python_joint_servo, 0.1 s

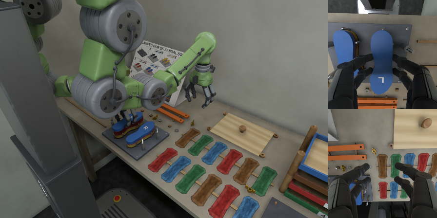R joints 1 -25 80 55 126 141 -145, 468 -201 180, 0 0 -100, 1 -100 0, 55, tips 18 -36 146, 18 35 146, -18 36 147, -18 -36 147. L joints -45 -37 31 111 130 134 85, 238 44 74, 0 1 -100, 0 100 1, 36, tips 18 27 145, 18 -26 145, -18 -29 146, -18 31 146. Torso joints 797. Base. Camera -216 -621 709, 59 55 -59, 67 -74 -1
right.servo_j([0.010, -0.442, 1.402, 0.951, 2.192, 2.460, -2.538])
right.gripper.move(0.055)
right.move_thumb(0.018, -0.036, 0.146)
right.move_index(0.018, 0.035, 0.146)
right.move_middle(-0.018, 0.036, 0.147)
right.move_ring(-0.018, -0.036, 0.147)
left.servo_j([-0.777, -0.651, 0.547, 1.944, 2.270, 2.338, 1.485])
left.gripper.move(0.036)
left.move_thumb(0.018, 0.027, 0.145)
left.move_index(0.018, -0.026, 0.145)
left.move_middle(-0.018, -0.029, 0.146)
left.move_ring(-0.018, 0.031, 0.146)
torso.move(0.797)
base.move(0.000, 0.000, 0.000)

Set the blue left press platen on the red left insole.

right.gripper.move(0.056)
right.move_middle(-0.018, 0.036, 0.146)
left.servo_j([-0.772, -0.648, 0.537, 1.945, 2.286, 2.321, 1.491])
left.gripper.move(0.022)
left.move_thumb(0.018, 0.020, 0.143)
left.move_index(0.018, -0.016, 0.143)
left.move_middle(-0.018, -0.015, 0.143)
left.move_ring(-0.018, 0.015, 0.143)
